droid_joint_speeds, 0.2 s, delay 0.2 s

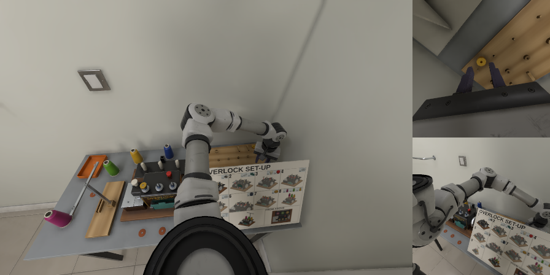R joints -9 96 113 92 85 68 -57, 685 -302 67, 0 0 -100, 42 91 1, 35. Torso joints 663. Base. Camera 250 -1 716, 69 -1 -72, -1 -100 0

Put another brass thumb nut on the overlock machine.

[0.01, -0.06, 0.05, -0.01, 0.06, -0.05, -0.01, 0.68, -0.001, 0.000, 0.000, 0.00]
